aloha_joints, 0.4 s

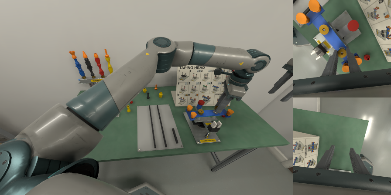R joints 99 33 -84 48 88 -103 -106, 773 -395 241, 0 0 -100, -86 -51 0, 50. L joints 102 -7 -99 66 -75 85 163, 628 -152 168, 0 0 -100, 100 3 0, 27. Torso joints 697. Base. Head 26 42. Camera 133 34 578, 66 33 -67, 44 -90 0
[1.786, -0.116, -1.730, 1.152, -1.304, 1.491, 2.839, 0.21, 1.731, 0.578, -1.459, 0.836, 1.534, -1.803, -1.846, 0.39, 0.697, 0.000, 0.000, 0.000, 0.453, 0.733]

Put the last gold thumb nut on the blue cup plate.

[1.773, -0.115, -1.739, 1.159, -1.313, 1.477, 2.844, 0.17, 1.731, 0.578, -1.459, 0.836, 1.534, -1.803, -1.846, 0.39, 0.697, 0.000, 0.000, 0.000, 0.452, 0.733]
